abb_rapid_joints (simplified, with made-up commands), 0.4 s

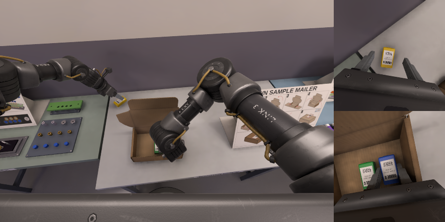R joints 81 -13 -130 111 -71 -43 34, 389 -16 22, 42 3 -91, 7 -100 0, 42. L joints 85 35 -117 69 -35 9 -93, 680 294 77, 31 -29 -90, -68 -73 0, 79. Torso joints 852. Base. Head 0 54. Camera 123 0 687, 58 0 -81, 0 -100 0
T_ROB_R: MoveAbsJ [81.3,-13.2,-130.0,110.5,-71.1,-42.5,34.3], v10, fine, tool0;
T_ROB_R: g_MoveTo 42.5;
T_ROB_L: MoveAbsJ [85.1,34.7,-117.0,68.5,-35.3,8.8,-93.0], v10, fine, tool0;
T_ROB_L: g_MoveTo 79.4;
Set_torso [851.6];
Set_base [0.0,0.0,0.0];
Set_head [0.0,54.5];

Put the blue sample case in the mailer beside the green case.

T_ROB_R: MoveAbsJ [81.4,-13.2,-129.9,110.6,-71.2,-42.4,34.4], v10, fine, tool0;
T_ROB_R: g_MoveTo 57.5;
T_ROB_L: MoveAbsJ [85.0,34.7,-117.0,68.3,-35.2,8.9,-93.1], v10, fine, tool0;
T_ROB_L: g_MoveTo 60.4;
Set_base [0.1,0.0,0.0];
